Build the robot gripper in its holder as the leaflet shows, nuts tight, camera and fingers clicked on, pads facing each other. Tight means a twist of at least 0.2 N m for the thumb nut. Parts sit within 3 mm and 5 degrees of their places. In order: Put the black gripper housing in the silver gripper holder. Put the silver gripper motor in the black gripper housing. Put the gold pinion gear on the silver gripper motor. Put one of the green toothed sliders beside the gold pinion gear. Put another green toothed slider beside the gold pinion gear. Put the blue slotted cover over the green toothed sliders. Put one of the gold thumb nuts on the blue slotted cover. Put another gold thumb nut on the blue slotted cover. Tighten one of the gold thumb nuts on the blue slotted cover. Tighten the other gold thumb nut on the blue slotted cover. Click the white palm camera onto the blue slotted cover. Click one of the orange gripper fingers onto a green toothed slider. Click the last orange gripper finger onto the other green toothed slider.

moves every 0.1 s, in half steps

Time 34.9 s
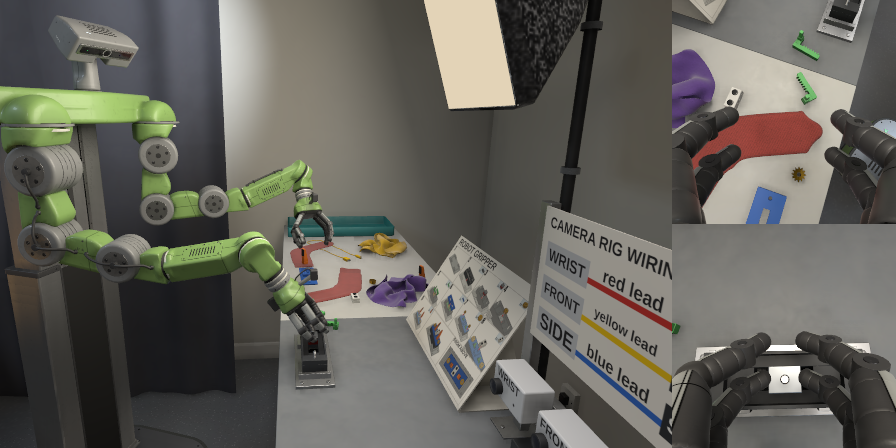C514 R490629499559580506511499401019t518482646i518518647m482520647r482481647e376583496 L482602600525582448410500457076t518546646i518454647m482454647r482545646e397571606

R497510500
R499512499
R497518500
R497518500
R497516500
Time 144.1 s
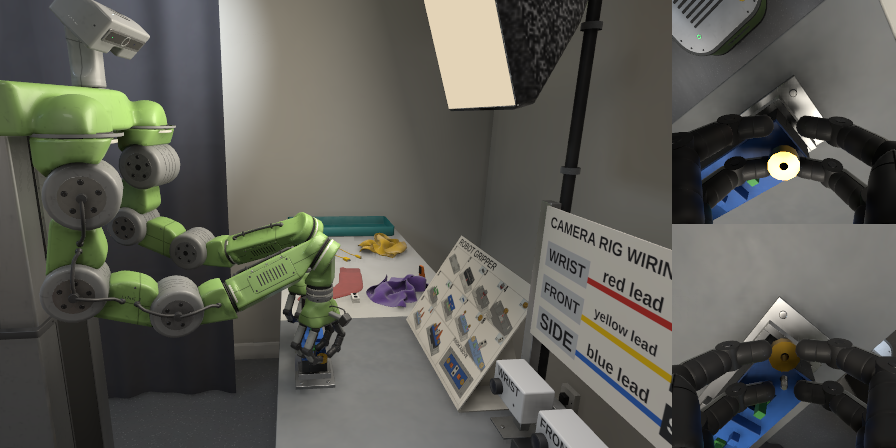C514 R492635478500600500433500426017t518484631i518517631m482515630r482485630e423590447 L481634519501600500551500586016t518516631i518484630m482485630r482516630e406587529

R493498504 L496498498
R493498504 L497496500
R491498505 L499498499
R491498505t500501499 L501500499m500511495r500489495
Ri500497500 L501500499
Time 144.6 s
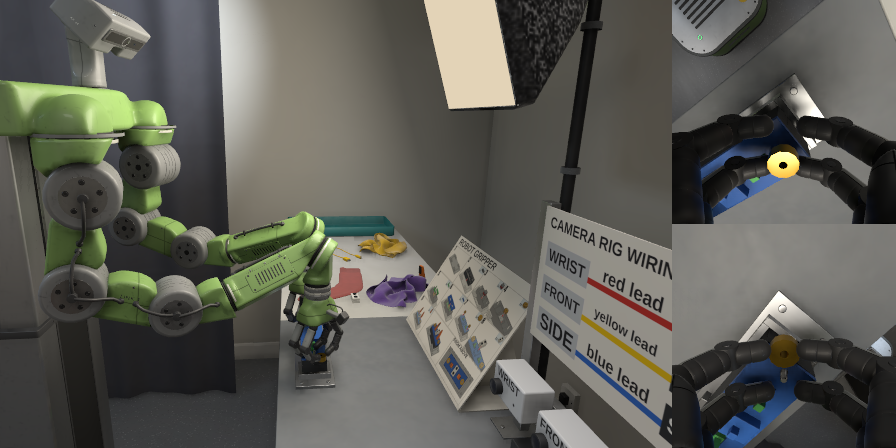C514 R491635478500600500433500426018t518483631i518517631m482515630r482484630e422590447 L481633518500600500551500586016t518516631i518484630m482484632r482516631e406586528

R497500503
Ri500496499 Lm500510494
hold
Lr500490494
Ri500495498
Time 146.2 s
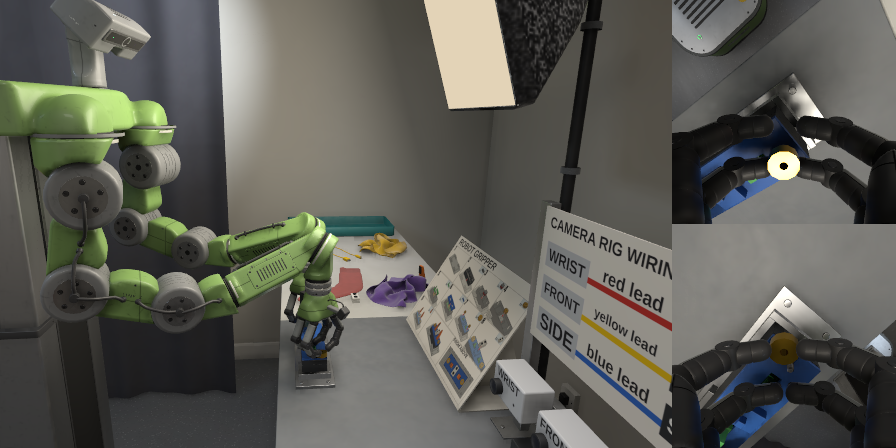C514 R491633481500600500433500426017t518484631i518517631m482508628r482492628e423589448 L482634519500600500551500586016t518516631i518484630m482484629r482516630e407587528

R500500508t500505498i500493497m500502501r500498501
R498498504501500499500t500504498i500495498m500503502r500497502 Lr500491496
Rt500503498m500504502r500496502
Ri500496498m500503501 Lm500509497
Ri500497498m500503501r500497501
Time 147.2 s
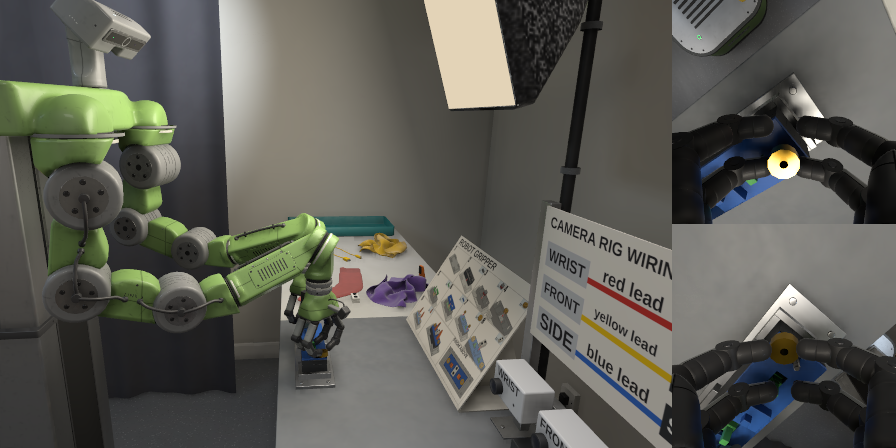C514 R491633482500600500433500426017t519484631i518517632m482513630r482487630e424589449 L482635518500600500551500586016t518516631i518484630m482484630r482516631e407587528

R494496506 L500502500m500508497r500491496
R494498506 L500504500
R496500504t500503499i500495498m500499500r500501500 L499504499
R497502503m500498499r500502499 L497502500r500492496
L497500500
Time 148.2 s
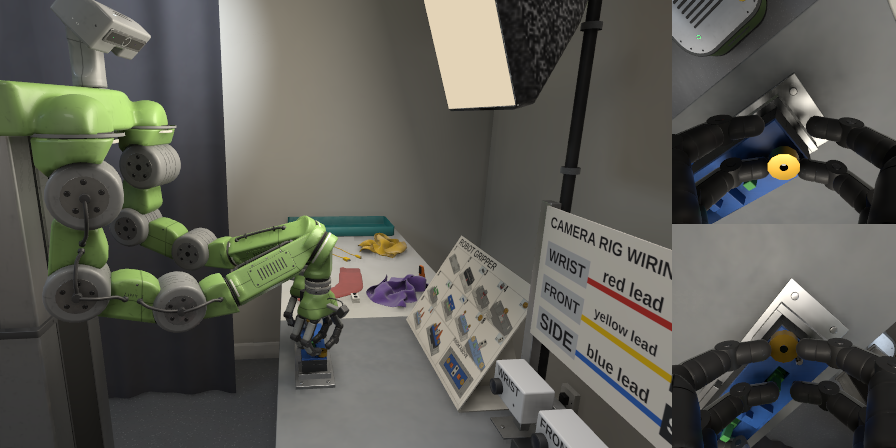C514 R491633483500600500433500426018t519483631i518517632m482512629r482488629e423589449 L482636518500600500551500586032t518524631i518477631m482481628r482519628e407587528

Rt500497500i500503500m500504501r500496501 Lm500494501r500505501
Rt500495500i500505500m500506500r500493501 Lm500495503r500505503
Rt500491500i500508499m500511500r500486501
Rt500493499i500506499m500510500r500485501
Rt500496499r500485501
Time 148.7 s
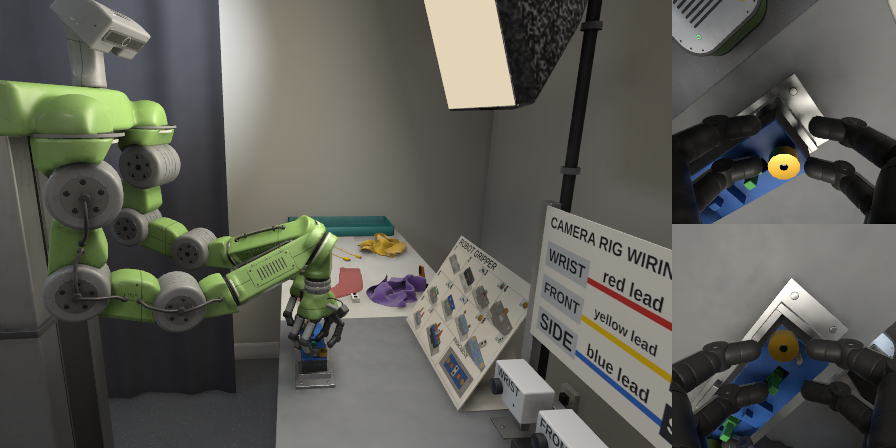C514 R491633483500600500433500426032t519476631i518524631m482521630r482479629e423589449 L482636518500600500551500586034t518525631i518475631m482475630r482525630e407587528

Rr500495501
R499498499r500501500
R506500494500494500500r500504500 L496498501
R514502486500486500500 L494496503
R520502483500482500500 L494496503
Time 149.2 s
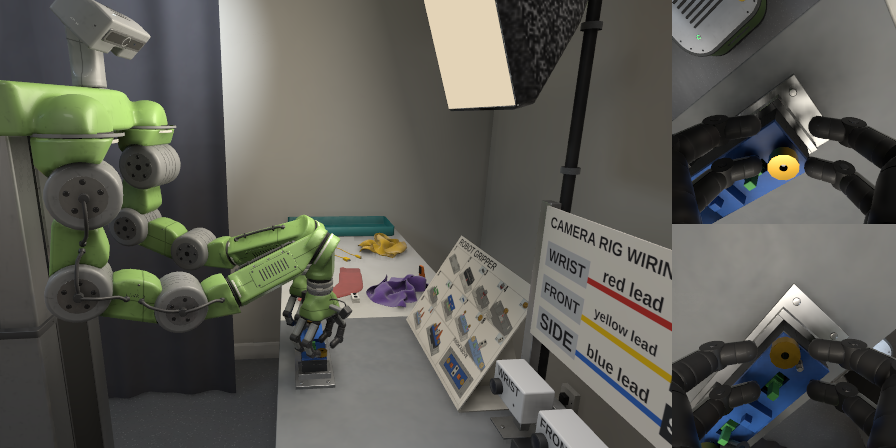C514 R492633482500600500437500423037t519474630i518526631m482526630r482473630e425589449 L481635519500600500551500586034t518525631i518475631m482475631r482525630e406587528

R522500482500482500500 L493496501
R519502485500484500500 L493498501
R514504486499486499500 L496498501499500499500
R509506492499490499500
R502510496
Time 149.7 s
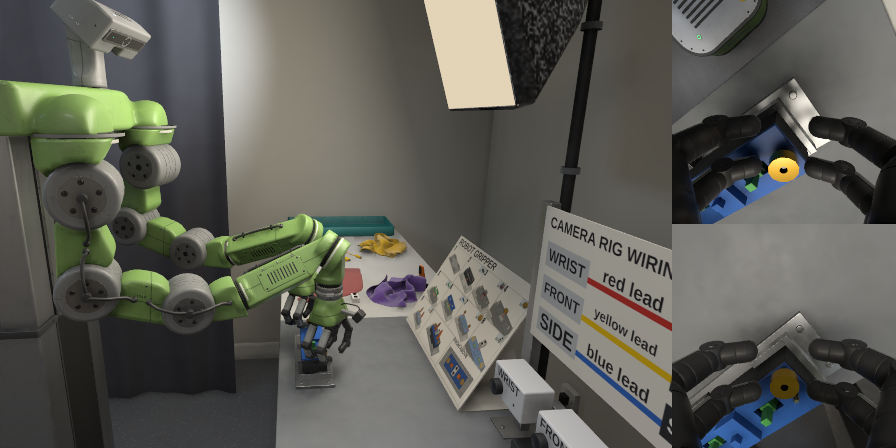C514 R497635478500600500448500415037t519474630i518526631m482526630r482474630e428590449 L481635519500600500551500586034t518525631i518475631m482475631r482525630e405588529

R499508499
Rt500501500i500498499m500499500r500501500
Rt500507500i500495499m500493500r500507500
Rt500510500i500495500m500490500r500510500
Ri500495500m500495500r500505500
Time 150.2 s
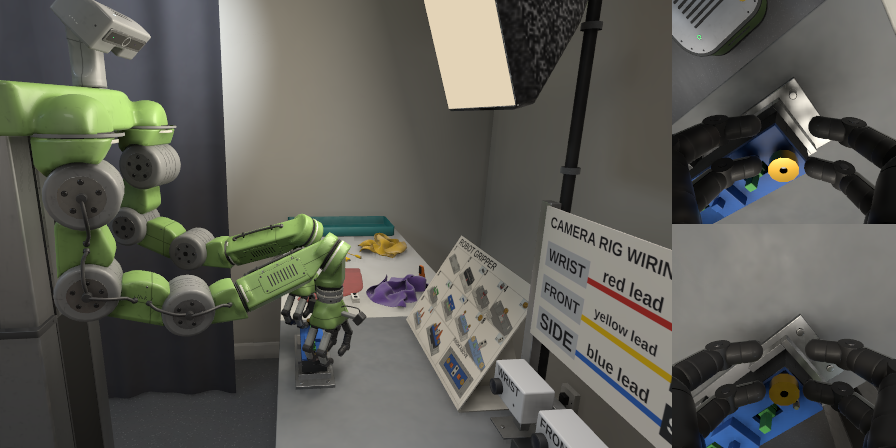C514 R497636478500600500448500414027t519479630i518523630m482521630r482479630e428591449 L481635519500600499551500586034t518525631i518475631m482475631r482525630e405587529

Rt500501500i500496500m500495500r500505500
Rt500499500i500495500m500501500r500500501
Rt500501500m500501500r500500501
Rt500498500i500500501m500499499r500501499
Rt500500499i500498499m500495498r500505498
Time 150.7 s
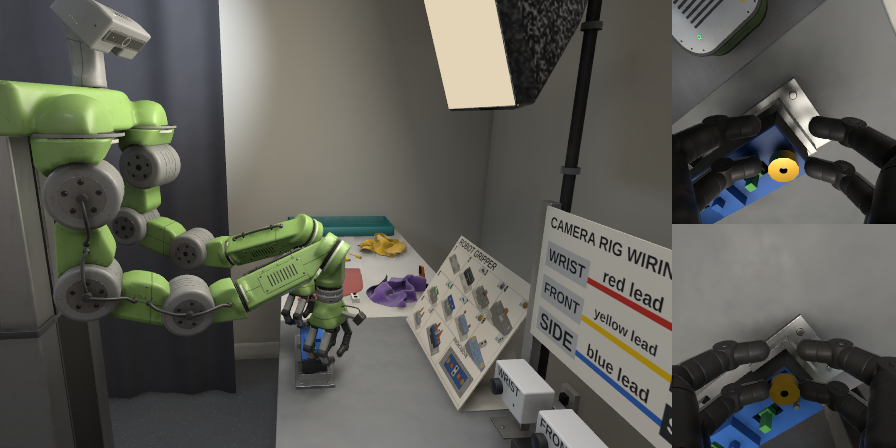C514 R497636478500600500448500414019t519482630i518517630m482519631r482481631e428591449 L481635519500600499551500586034t518525631i518475631m482475631r482525630e405587529

Rt500502498i500495497m500492497r500508496
Rt500504498i500493496m500491496r500509496
hold
hold
R497488500i500499500
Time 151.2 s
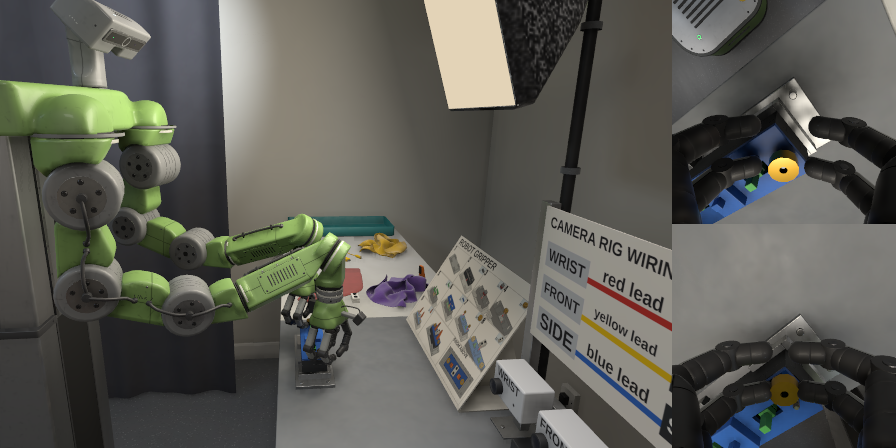C514 R497636478500600500448500414011t519485628i518511627m482517630r482483630e428591449 L481635519500600499551500586034t518525631i518475631m482475631r482525630e405587529

R497478500
R496478498500502500500
R493482498500506500500i500501500r500507497
R484490498500514500500t500499503i500505504m500499501r500502501
R479496498500522500500m500498501
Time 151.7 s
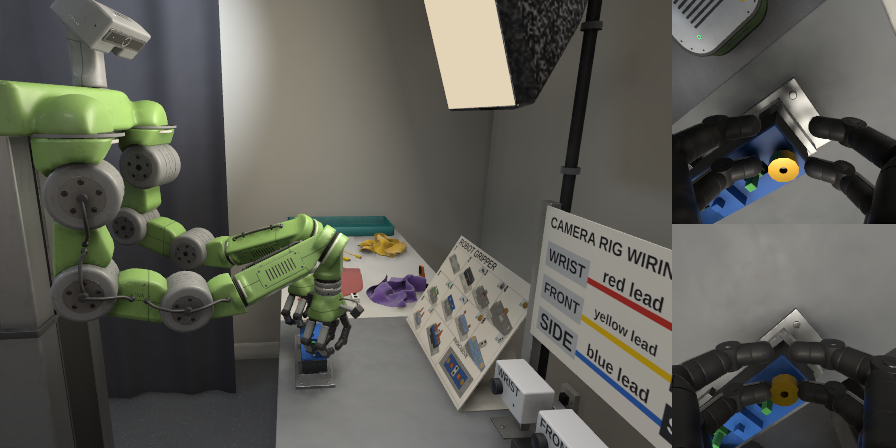C514 R496632478500600500444500417011t519485629i518512628m482517630r482482631e427588448 L481635519500600499551500586034t518525631i518475631m482475631r482525630e405587529

R479500495500522500500t500499502i500504503
R482500495500518500500r500503499
R489498497500510500500m500496499r500504498
R496498501501504501500
hold
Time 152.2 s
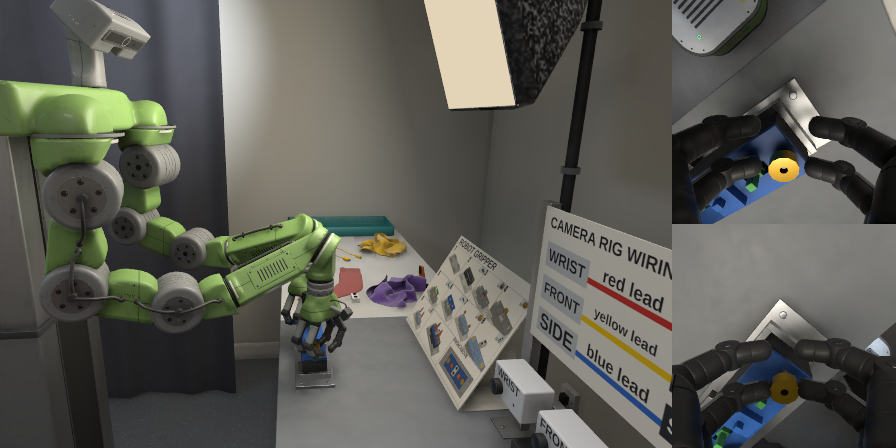C514 R492632477500600500433500426016t519484631i518516631m482518632r482482632e424588447 L481635519500600499551500586034t518525631i518475631m482475631r482525630e405587529

R499500499500500500500m500496498r500505498
Rm500495498
R497498500
Rm500495497r500505497
Rm500494497r500506497
R497500500 Lt500495500i500503500m500503500r500498500
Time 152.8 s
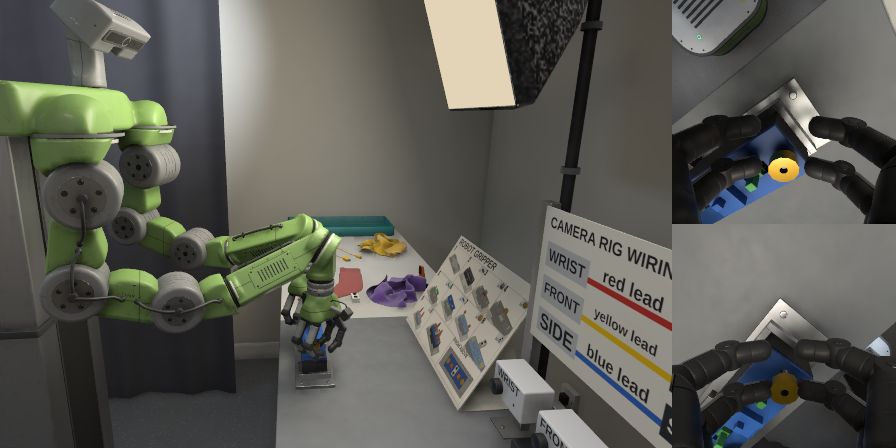C514 R492632477500600500433500426016t519484631i518516631m482518631r482482631e424588447 L481635519500600499551500586034t518525631i518475631m482475631r482525630e405587529

R497502500m500494497r500506497 Lt500493500i500505500m500505500r500495500
R497504500 Li500505500m500505500
R497506500r500507497 Li500505500m500505500r500495500
R497508500m500493497 L499498499500498500500i500505500m500505500r500495500
R497508500 Lt500499500
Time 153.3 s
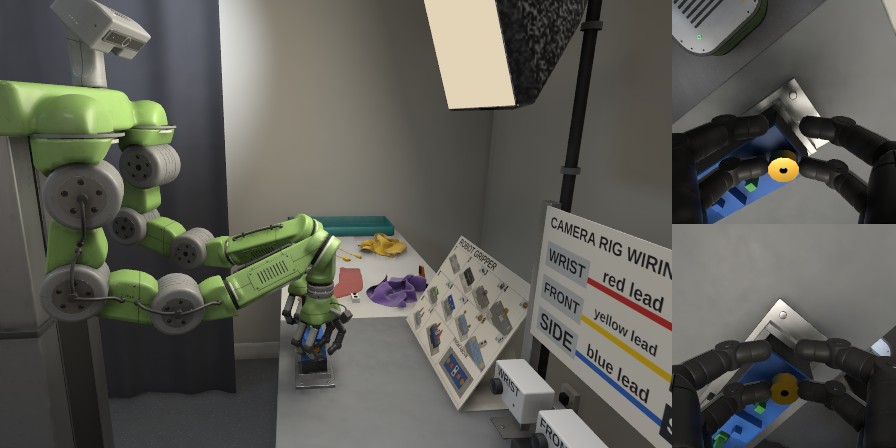C514 R492634477500600500433500426016t519484631i518516631m482517631r482483631e423589447 L481635519500600499551500586021t518518631i518482631m482481631r482519631e405587529

R499506499r500507496 Lt500500499i500501500m500501500r500499500
R499504499m500493496 Li500502499m500504498r500497498
Rr500508496 Lt500499498i500505497m500507496r500493497
Rm500492496 L497500500t500497498i500507496m500509495r500491496
hold
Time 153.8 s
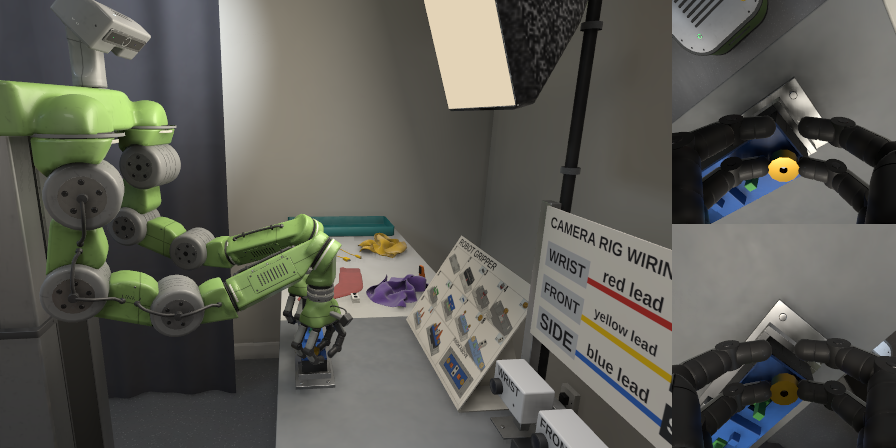C514 R492635477500600500433500426016t519484631i518516631m482517631r482482631e423590447 L481635519500600499551500586016t518517629i518486629m482482630r482519630e405587529

Rr500509496 Li500503499
hold
R496496498500524500500 L500498503500524500500r500492496
R489496494500566500500 L504498507500568500500
R485498493500596500500m500491496r500509496 L510498510500596500500i500499500m500508497r500493497
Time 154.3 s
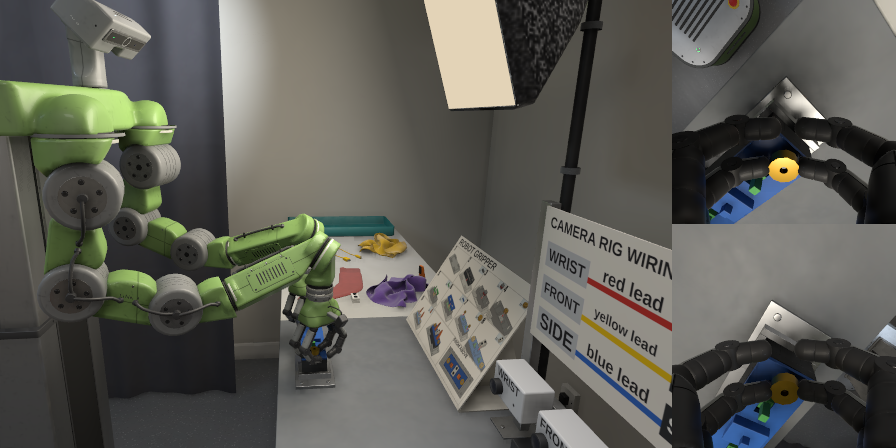C514 R492635477500600500424500436016t519484631i518516631m482517631r482483631e422589446 L481635520500600499562500578009t518515628i518490627m482482630r482518630e406588529

R483498494500606500500r500510496 L513498507500606500500t500501503i500494504m500502501r500498501
R482498498500606500500 L513498505500606500500r500497501
R482498501500606500500 L514498503499606499500t500501502
R483498505500606500500r500510495 L514500500500606497500m500503499
R483498508500606500500 L513500496501606499500i500499500r500496499
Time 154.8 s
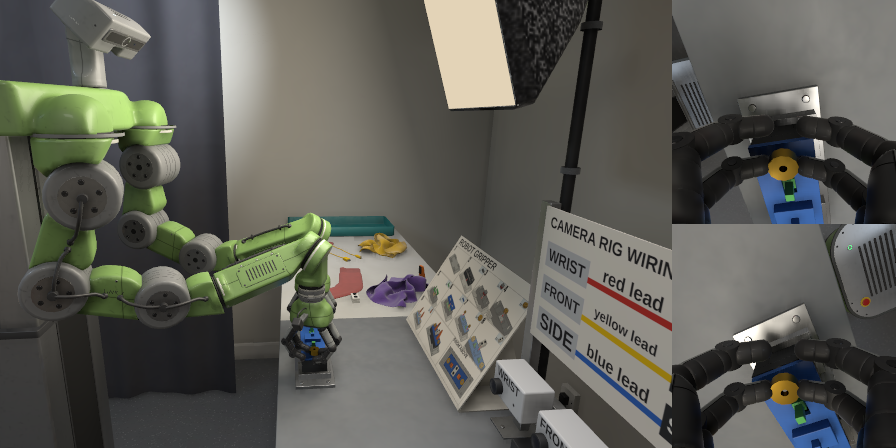C514 R487635476500600500407500538016t519484631i518516631m482517631r482483631e417584445 L486635521500600499598500481016t518516631i518484631m482482632r482518632e411592529

R490500504500558500500t500494500i500506500m500497497r500504496 Lt500505500i500494500m500498499r500502499
R501500499500474500500i500507500m500499497r500502496 L493498501500474500500t500507500i500493500m500496499r500504499
R511500495500414500500m500500497r500501496 L484498504499414499500m500495499r500505499
R514498495500396500500t500498500r500500497 L483498502500396500500r500504499
R514498497500394500500m500500499r500500498 L482500498500392500500m500498500r500502500
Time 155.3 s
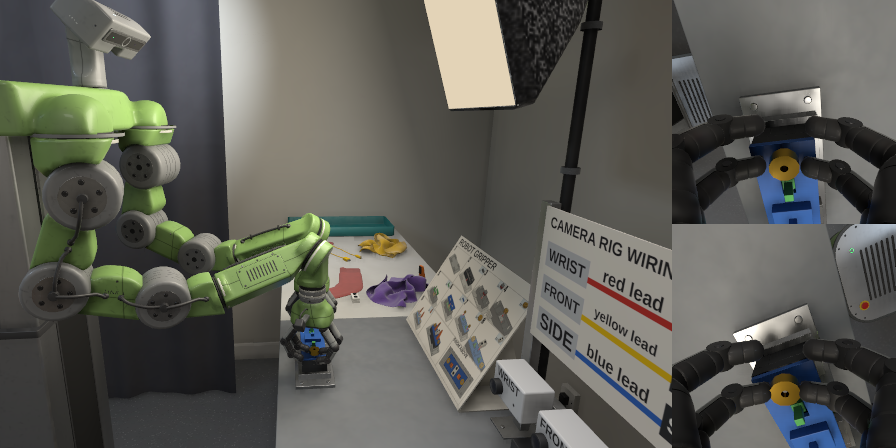C514 R488635476500600500401500514028t519478631i518522631m482519629r482482628e419585445 L484635521500600500600500505029t518523631i518478631m482478630r482522631e410591529

R513498502500392500500m500501499r500499499 L482500495500394500500
R513498505500392500500t500506500i500495500m500501501r500498502 L485498493500394500500t500493500i500505500m500505500r500495500
R513498507500394500500m500502502r500498503 L486498488500394500500
R508498506501420499500i500495500r500498502 L489500491500418500500t500495500i500505500m500505500r500495500
R503500503501462499500t500500499i500498499m500498500r500502500 Lt500501499i500502499m500501499r500498499
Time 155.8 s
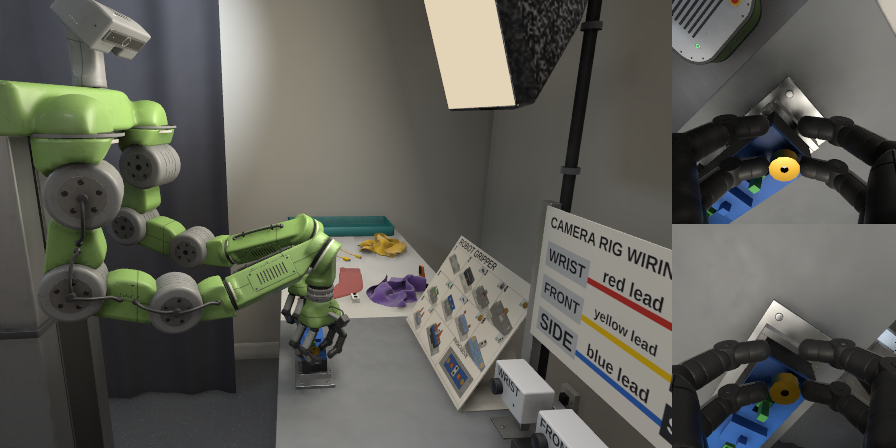C514 R492635477499600500430500429019t519483631i518518631m482521630r482479630e423589447 L481635519500600500555500584019t518517631i518482631m482481630r482519631e405586529

R496500498499516499500t500504497i500492495m500490496r500510496 L500498503500516500500t500498497i500507496m500507496r500492496
R489498494499568499500t500501500i500498500m500495500r500505500 L504498507500566500500t500493495i500513492m500514492r500486492
R485498493500598500500t500500499i500498500m500498500r500502500 L508498509500598500500t500491495i500515491m500516491r500484491
R483498494500606500500t500503499i500494498m500492497r500507497 L513498507500606500500t500495497i500509495m500514492r500486492
R480500497500606500500t500507496i500487493m500486492r500514492 L515496505500606500500t500500501i500501501m500511495r500488494
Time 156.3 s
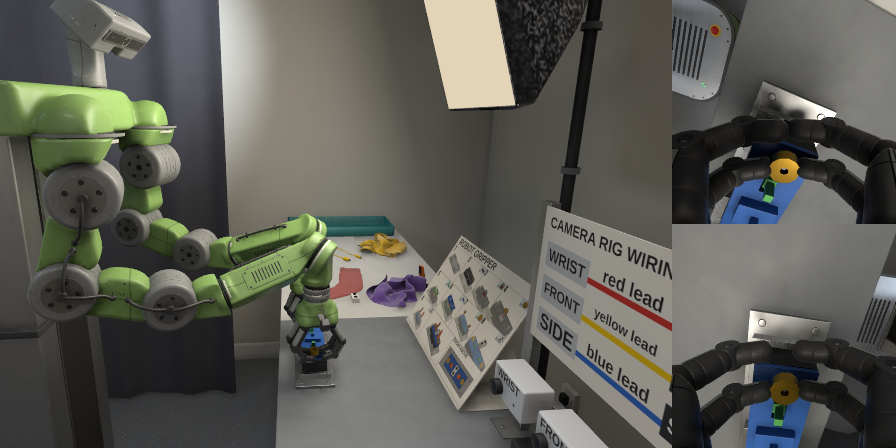C514 R490635476500600500404500470014t519484629i518514629m482518630r482482630e420586445 L482636521500600500588500548000t518510626i518495623m482484629r482518629e408589529

R482500501500606500500t500506497i500490494m500488493r500512493 L514496500500608500500t500506505i500488508m500500502r500498502
R483498505500606500500t500496503i500507504m500499501r500501501 L514496497499608499500
R484498507500606500500t500494504r500502502 L513498496499606499500m500501502
R490498504500558500500t500489504i500515506m500505502r500496502 L504500496501558499500t500507502i500491502m500497501r500502500
R502500496500474500500t500491501i500511502m500506501r500494501 L493500501501472499500t500507501i500492501m500494500r500504499
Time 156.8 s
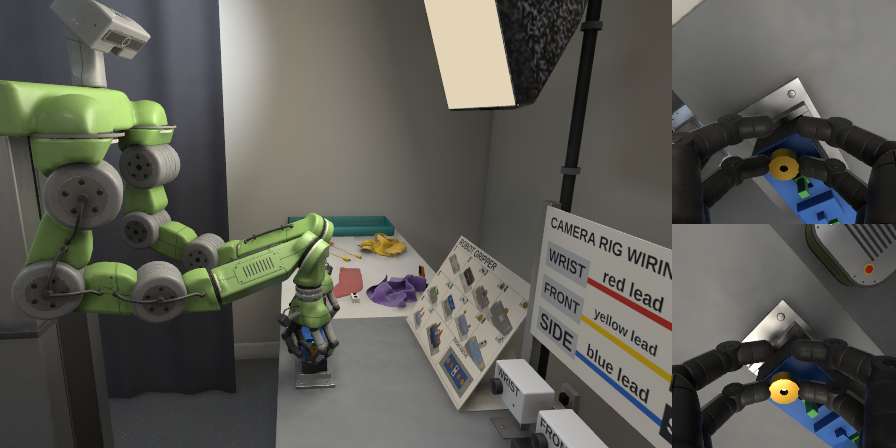C514 R486635477500600500421500561016t519484630i518515630m482518631r482481631e416582445 L487635521500600500589500455017t518517630i518484630m482482632r482519632e413591529

R510500493500414500500m500507500r500494500 L484502504500414500500t500506500i500494500m500494499r500505498
R514498495500394500500m500503499 L480500502500396500500m500497499
R514498497500392500500m500500499r500500499 L482498498500392500500r500501500
R514500500500392500500 L483498494500392500500
R513500505500392500500t500507500i500495500m500495500r500506499 L483500491500392500500t500493500i500505500m500505499r500495500
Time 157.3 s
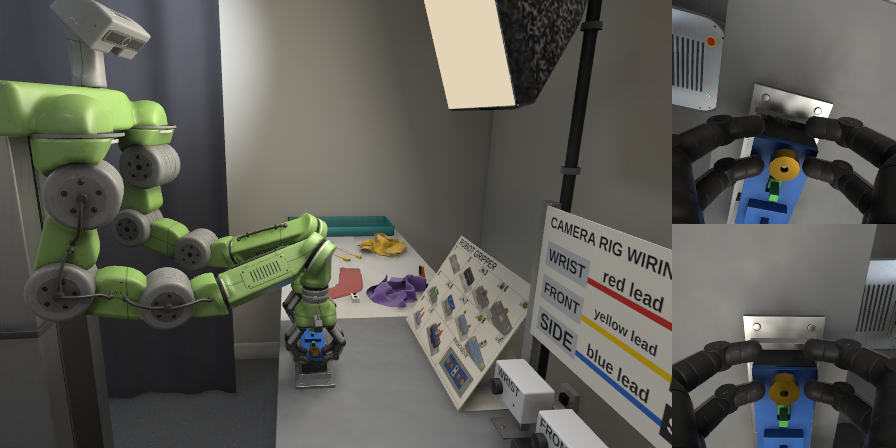C514 R490635476500600500403500474030t519477631i518522631m482523631r482477631e420586446 L483635521500600500590500544029t518523630i518478631m482477631r482523631e407588529

R513498507500394500500t500506500m500495500 L485500490500394500500t500494500r500495500
R510498507501418499500i500495500m500495500r500505500 L489498491500418500500i500505500m500505500r500495500
R503498503501462499500t500502500i500497500m500496500r500504500 L494498497500462500500t500502500i500501500m500501500r500499500
R496498498500516500500t500498499i500497498m500497498r500502499 L500498503500516500500t500500499i500505498m500505498r500494497
R489498494499568499500t500502498i500492496m500491496r500508496 L504500507500568500500t500495496i500511494m500512494r500488493
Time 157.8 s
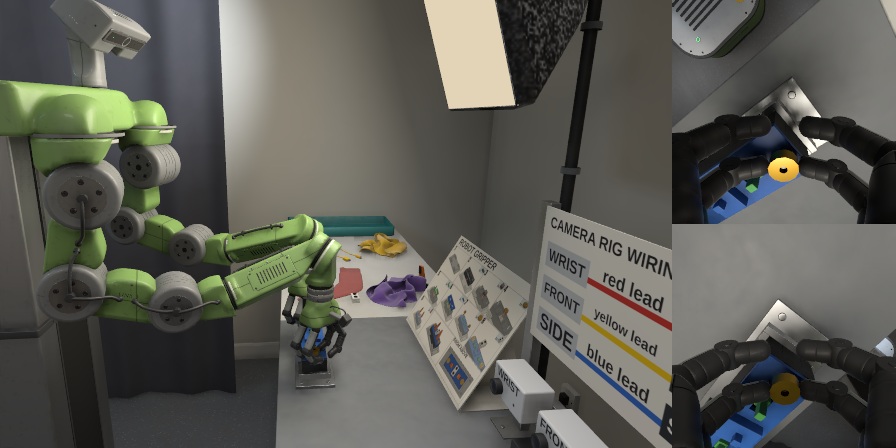C514 R492635477500600500431500428018t519483631i518517631m482519631r482482631e423588447 L481635519501600500554500584020t518518630i518483631m482481631r482519631e405585529

R485500493499598499500t500506496i500487493m500486492r500514492 L510500510500596500500t500490494i500516490m500517490r500483489
R483498494500606500500t500507496i500488494m500485492r500514492 L513498507500606500500t500493496i500511494m500515492r500484492
R482498498500606500500t500504498i500494497m500488493r500512494 L514496503500606500500t500498500i500503499m500512494r500487494
R482498501500606500500t500497504i500510506m500499501r500501501 L514496500500606500500t500506505i500488508m500501502r500498502
R482498504500606500500m500498501 L514496497500608500500
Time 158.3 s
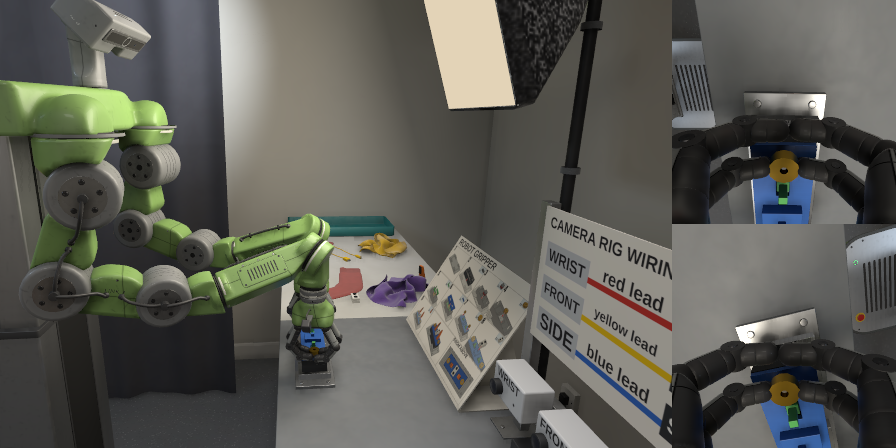C514 R488635476500600500402500520002t519488627i518506625m482518630r482483630e418584445 L485635521499600500600501500002t518512627i518494625m482482630r482518630e410589529

R483498508500606500500t500496503i500510505 L513498496499608499500m500502501r500497501
R491500505500558500500t500493501i500509502m500503500r500497500 L506500497499558499500t500507501i500491502m500497500r500502500
R503500497500474500500t500492500i500508500m500505499r500495499 L494500503501472499500t500507501i500492501m500494500r500504499
R510500493500414500500t500494500m500506499r500495499 L484500504501414499500m500494499r500505498
R511498495500394500500m500503500 L482498501500394500500m500497499r500503499
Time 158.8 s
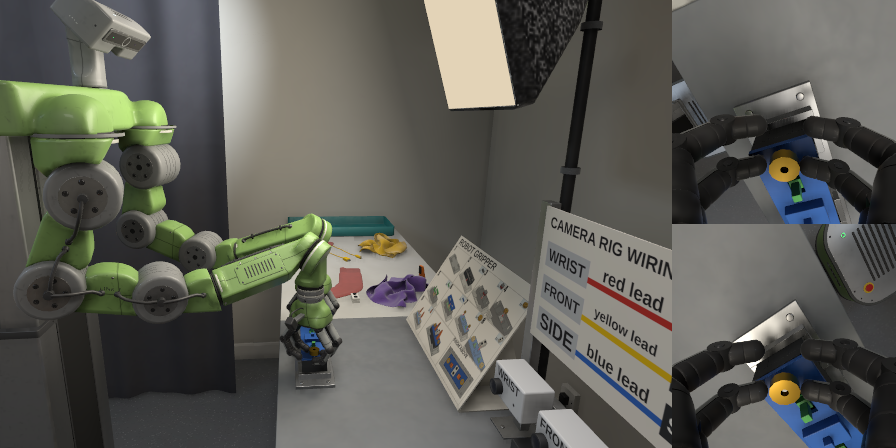C514 R487635476500600500406500534027t519478631i518521630m482522631r482478631e417583445 L485635521500600500599500484027t518522631i518479631m482478631r482522631e410589529

R514498497500392500500m500501500r500499500 L482498498500392500500t500501500
R514500500500392500500 L482500495500394500500
R514498503500394500500t500507500i500495500m500495500r500505500 L485500493500394500500t500493499i500506499m500505500r500495500
R513498507500394500500t500506500 L487498490500392500500t500494500
R510498507500418500500m500495500r500505500 L489498491500418500500m500505500r500495500
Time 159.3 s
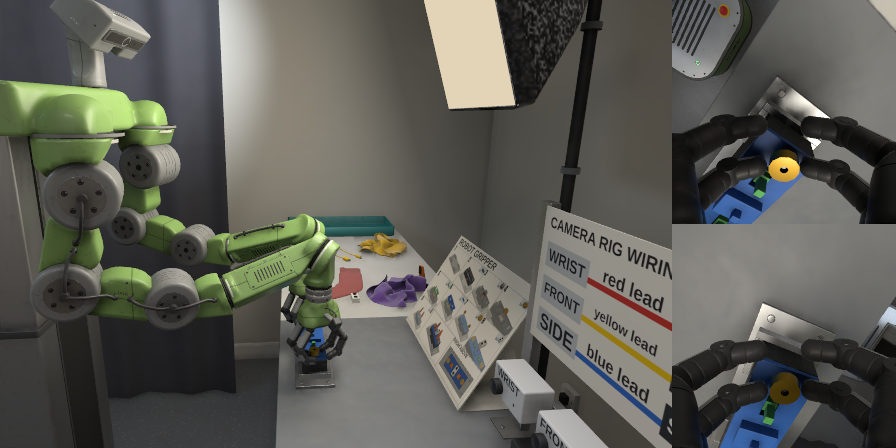C514 R491635476500600500415500447024t519481631i518520630m482521631r482479630e422587446 L482635520500600500573500568024t518519631i518480631m482479631r482521630e405585529

R503500503501462499500t500498500i500499500m500499500r500501500 L493500496500462500500t500502500i500501500m500501500r500499500
R496498498500516497500t500500499i500496498m500494497r500505498 L499500501499516501500t500500498i500505497m500505497r500495497
R489498494499566499500t500505496i500489494m500487493r500512494 L504498507499568501500t500495496i500511494m500511494r500489494
R485500493500596500500t500511493i500483490m500482489r500518489 L510498510500596500500t500491494i500515491m500516491r500484491
R483500491500606500500t500508495i500488493m500485491r500516491 L514498509501606499500t500493496i500510494m500514492r500485492
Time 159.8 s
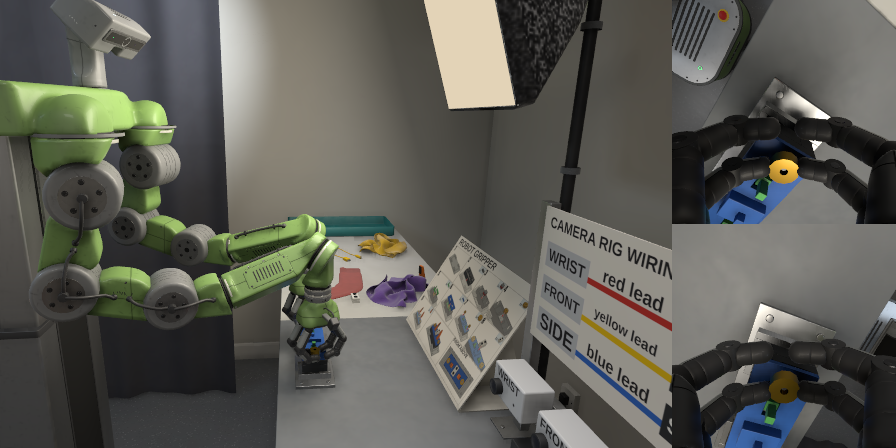C514 R491635476500600500408500460005t519487627i518509625m482516629r482482630e421586446 L482636521500600499582501557005t518513627i518492625m482483629r482517629e406585529

R482498495500608500500t500502499i500496499m500488494r500513493 L514498503500608500500t500498499i500503499m500512494r500488494
R482496498500608500500t500494506i500512508m500500502r500501502 L513496502500606500500t500505506i500488508m500501502r500499502
R482498501500606500500r500502502 L513496499499606499500t500506505i500488508
R482498504500606500500m500500502 L514498495499606499500
R489500503501558501500t500493501i500509502m500504501r500498500 L506500494501558499500t500507501i500491502m500497500r500503500
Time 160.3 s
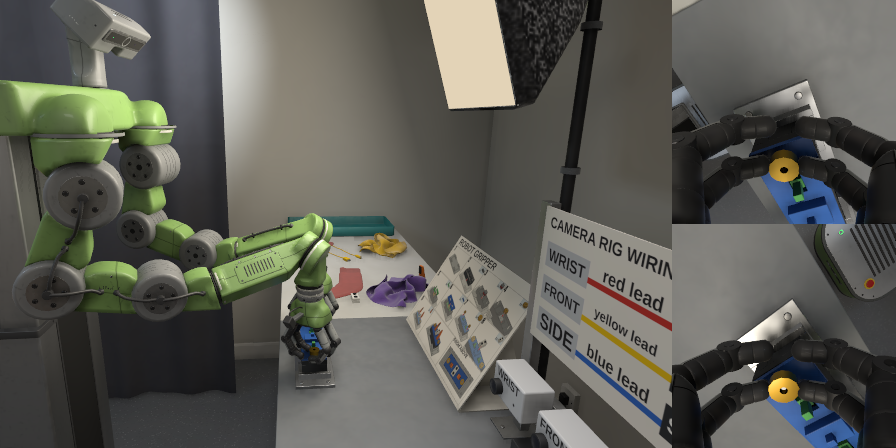C514 R486635477501600500417501556014t519485630i518515630m482518631r482481632e416581445 L487635521499600499592501461015t518516630i518485630m482482631r482518632e412589529

R502502496501474501500t500492501i500508501m500507500r500496499 L493500501501474499500t500507501i500492501m500494500r500505500
R510500493500414500500t500494500 L484500504500414500500i500494500m500494499r500505499
R513498496500394500500m500503499r500497499 L483500502500394500500m500497499
R514498500500392500500 L482500498500392500500r500501499
R516498502501392499500 L482498495500392500500i500499500m500501500
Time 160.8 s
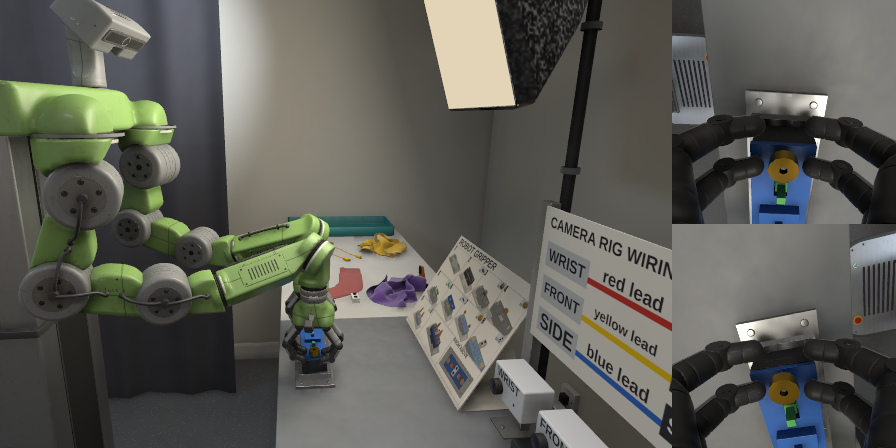C514 R489636476500600500400500495029t519477631i518522631m482523631r482477631e419584445 L484636521500600500597500525029t518523631i518478631m482477631r482523631e408586529

R514498503501392499500t500507500i500495500m500495500r500505500 L483498491500392500500t500493500i500505500m500505500r500495500
R511498506499392499500 L486498488500394500500t500494500
R508498506499418499500t500505500i500495500m500495500r500505500 L489498491500418500500i500505500m500505500r500495500
R504498504500460500500t500498499i500499499m500499499r500501499 L494498497500460500500t500502499i500501499m500501499r500499499
Rt500501498i500495497m500495497r500505497 Lt500499498i500505497m500506497r500495497
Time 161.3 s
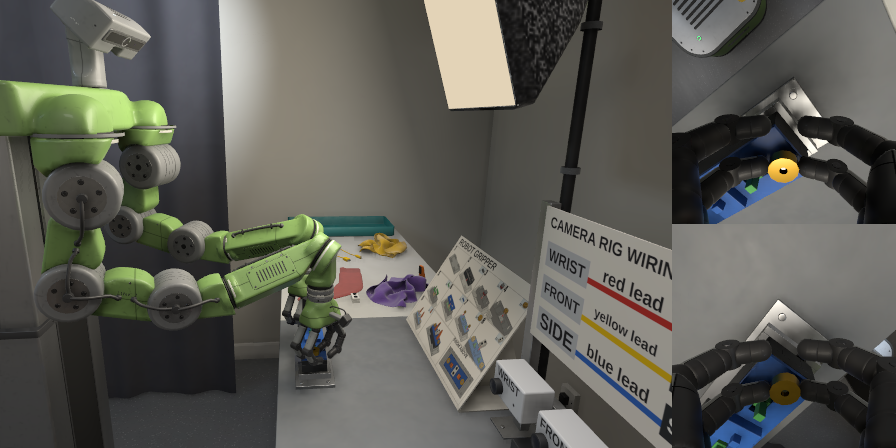C514 R492635477500600500432500427018t519484631i518518631m482519631r482481631e423587447 L481635519500600500552500585019t518517631i518483631m482481631r482519631e404583529

Rt500505496i500489494m500489494r500511494e504530502 Lt500495496i500511494m500512494r500488494
Rt500510495i500484491m500483491r500516491 Lt500490494i500516491m500517490r500483491
R499498499t500507497i500489494m500485493r500514493 L499498499t500493496i500511494m500516492r500485492
Rt500502500i500496499m500488494r500512495 Lt500498499i500504498m500513493r500487493
Rt500494505i500512508m500499502r500501502 Lt500506505i500488508m500501502r500499502
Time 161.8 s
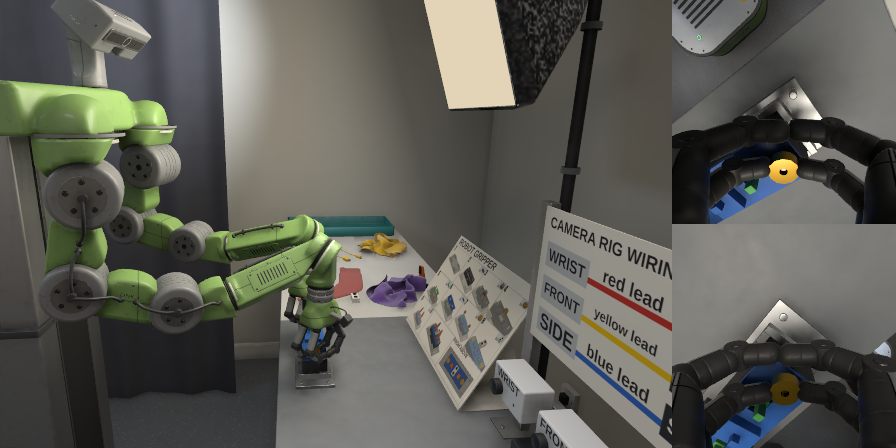C514 R492636477500600500433500426000t519491626i518504623m482517629r482483629e423589447 L481636519500600500551500586000t518510625i518496623m482483629r482517629e405583529

R496498498501516499500 L499498501500516500500
R490498496500558500500t500495503i500510505 L504498507500558500500m500502501
R486500491500592500500m500497500 L510502510500592500500r500497500
R485502493500604500500i500501500m500496499 L513502507500604500500m500504499r500496499
R482502495500606500500r500503500 L514500506500606500500
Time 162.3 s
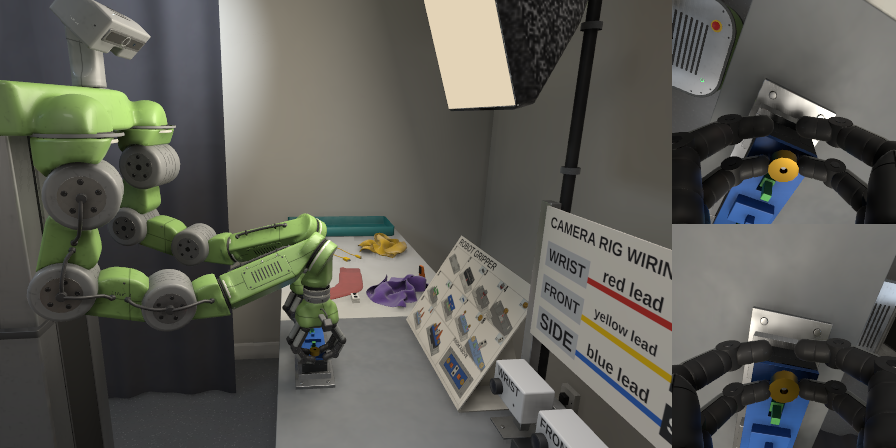C514 R490635476500600501406501465016t519484630i518516631m482518632r482482631e420586445 L482635521500600499585500552016t518516630i518484631m482482632r482518632e407585529

R482500498500606500500m500496499 L514500503500606500500r500495499
R483502502499606501500r500504499 L516502499501606499500m500505499
R483502505499608501500m500496498e492492500 L514502495501608499500m500505498r500495498e511508497
R487500504500574500500t500495500i500505500m500501498r500500498e496504501 L509500495500574500500t500505500i500495500m500500498r500500498
R500500497500492500500t500493500i500507500m500504498r500497498e500504500 L496500498500492500500t500507500i500493500m500497498r500503498e500510500
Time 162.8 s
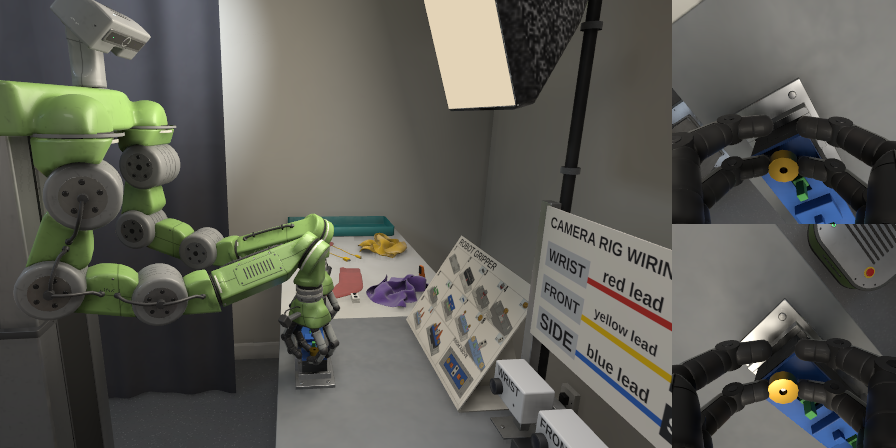C514 R486635477501600500419501558016t519484630i518516631m482517631r482482632e416584445 L487635521500600500591500459016t518516630i518484631m482482631r482518632e412587529

R509500492501422501500m500505498r500496498 L484500501501422499500m500497498r500503498
R513498493501396501500m500505499 L482498501501396499500m500497499r500503499
R514496497500392500500m500503500r500498500 L482498498500394500500m500497501r500503501
R516498502499394499500m500501501r500499501 L482500495500394500500m500498501r500502501
R514500503501394499500t500507500i500495500m500496501r500504501 L483500494500394500500t500493500i500505500m500504501r500496501
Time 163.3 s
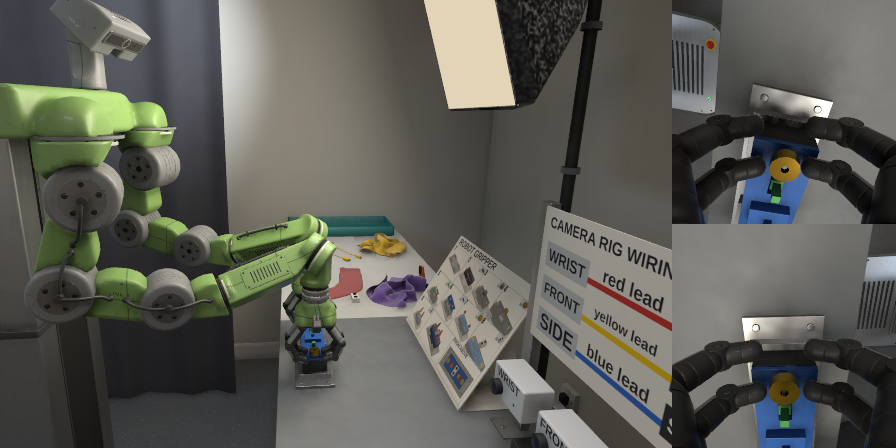C514 R490635476500600500402500478030t519477630i518523631m482523630r482478630e420587446 L483636521500600500592500540030t518523630i518477631m482478630r482522630e407585529

R513498507501394499500t500506500m500496501 L486498491500394500500t500494500
R510498507499412499500i500495500m500496500r500505500e510506504 L489498491500410500500i500505500m500505500r500495500e493492498
R504498504499454499500t500498500i500499500m500499500r500501500 L494498494500452500500t500502500i500501499m500501499r500499499
R497498500500504500500t500501498i500494497m500493497r500507497 L497500500499504501500t500498498i500506496m500507496r500493496
R490500496500556500500t500506496i500487493m500486493r500513493 L504500507499558501500t500493496i500512493m500514493r500486493
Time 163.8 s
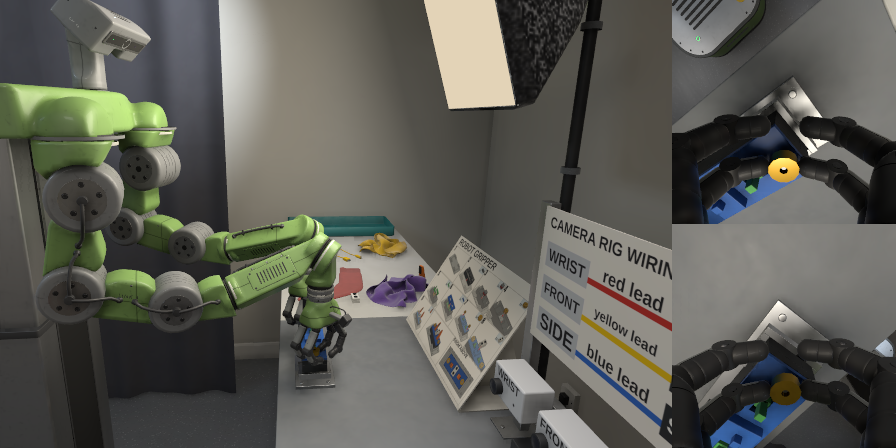C514 R492635477500600500429500430020t519482630i518517630m482520631r482482631e423588447 L481636519500600500556500583020t518518630i518483630m482481630r482519630e405583529

R485500493501592499500t500511494i500483490m500482489r500518489 L510498510500594500500t500490494i500516491m500518490r500482490
R483498494501606499500t500507496i500489494m500484491r500515491 L513496507500606500500t500493497i500511495m500515492r500484492
R482498495500608500500t500501500i500498500m500487494r500512494 L513496505499606499500t500499500i500502500m500513494r500487494
R482496501500606500500t500494505i500512508m500498502r500500502 L514498503499606499500t500506505i500488508m500501501r500499501
R482496504500606500500t500494505 L513498499500606497500t500506505m500501502
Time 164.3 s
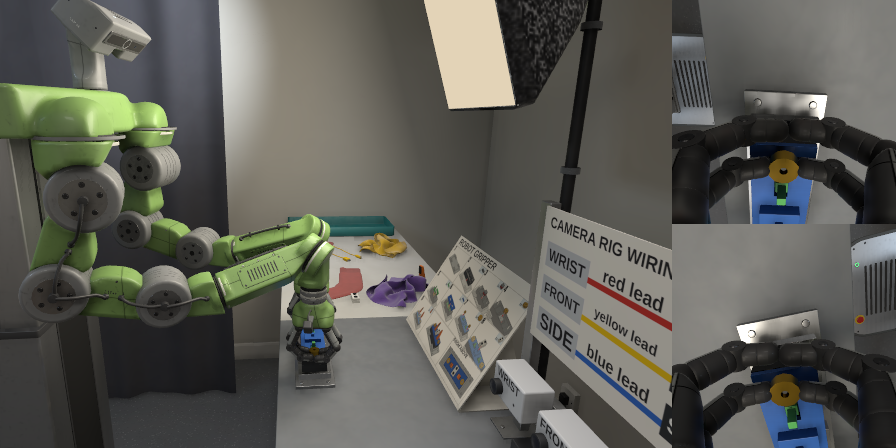C514 R488636476501600500401501516002t519488627i518506625m482518630r482483630e418584445 L485636521499600499600501504002t518511627i518493625m482483630r482518630e410587529

R484498507500606500500r500501501 L513498496501606499500m500502501r500498501
R489500505500574500500t500495502i500508502m500501500r500499500 L510500496500574500500t500506501i500492501m500498500r500501500
R500502500501492501500t500493501i500508500m500504499r500495499 L497500500500492500500t500508501i500492501m500494500r500504500
R510502493500422503500t500494500i500507500m500505499r500495499 L487500504500422500500t500506500m500494499r500505499
R513498493500396500500 L480498502500396500500i500496500
